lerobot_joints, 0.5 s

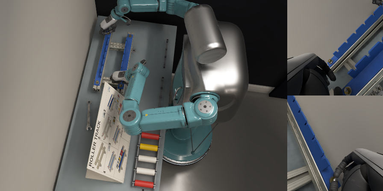R joints 26 48 -17 90 57 -60 -11, 524 -378 857, 0 0 -100, 94 35 0, 2, tips 16 34 106, 19 58 107, 7 44 63. L joints 83 11 -103 109 35 -83 97, 427 -33 899, 0 0 -100, -99 16 0, 8, tips 18 -30 107, 18 -64 108, 6 -43 74. Torso joints 327. Base. Camera 338 710 2365, -2 -42 -91, -100 -4 4
{"right_j1.pos": 25.6, "right_j2.pos": 48.2, "right_j3.pos": -16.9, "right_j4.pos": 89.5, "right_j5.pos": 57.3, "right_j6.pos": -59.6, "right_j7.pos": -11.3, "right_grip.pos": 2, "right_thumb_x.pos": 16.1, "right_thumb_y.pos": 34.4, "right_thumb_z.pos": 105.5, "right_index_x.pos": 19.1, "right_index_y.pos": 58.2, "right_index_z.pos": 106.9, "right_middle_x.pos": 6.7, "right_middle_y.pos": 44.2, "right_middle_z.pos": 63.4, "left_j1.pos": 83.0, "left_j2.pos": 11.2, "left_j3.pos": -103.0, "left_j4.pos": 109.0, "left_j5.pos": 34.9, "left_j6.pos": -82.9, "left_j7.pos": 97.4, "left_grip.pos": 8, "left_thumb_x.pos": 17.8, "left_thumb_y.pos": -30.4, "left_thumb_z.pos": 106.6, "left_index_x.pos": 17.9, "left_index_y.pos": -63.5, "left_index_z.pos": 107.6, "left_middle_x.pos": 6.5, "left_middle_y.pos": -43.5, "left_middle_z.pos": 74.0, "t1.pos": 327.5, "forward.pos": 0.0, "left.pos": 0.0, "turn_left.pos": 0.0}

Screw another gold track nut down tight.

{"right_j1.pos": 22.6, "right_j2.pos": 45.9, "right_j3.pos": -15.3, "right_j4.pos": 94.2, "right_j5.pos": 43.3, "right_j6.pos": -61.4, "right_j7.pos": 8.5, "right_grip.pos": 0, "right_thumb_x.pos": 19.5, "right_thumb_y.pos": 50.3, "right_thumb_z.pos": 96.4, "right_index_x.pos": 21.5, "right_index_y.pos": 43.9, "right_index_z.pos": 98.8, "right_middle_x.pos": 6.7, "right_middle_y.pos": 43.7, "right_middle_z.pos": 63.8, "left_j1.pos": 83.1, "left_j2.pos": 11.1, "left_j3.pos": -103.0, "left_j4.pos": 108.8, "left_j5.pos": 35.0, "left_j6.pos": -82.9, "left_j7.pos": 97.3, "left_grip.pos": 9, "left_thumb_x.pos": 18.2, "left_thumb_y.pos": -30.3, "left_thumb_z.pos": 106.6, "left_index_x.pos": 17.8, "left_index_y.pos": -63.4, "left_index_z.pos": 107.5, "left_middle_x.pos": 5.7, "left_middle_y.pos": -43.5, "left_middle_z.pos": 74.0, "t1.pos": 327.3, "forward.pos": -0.1, "left.pos": 0.1, "turn_left.pos": 0.0}
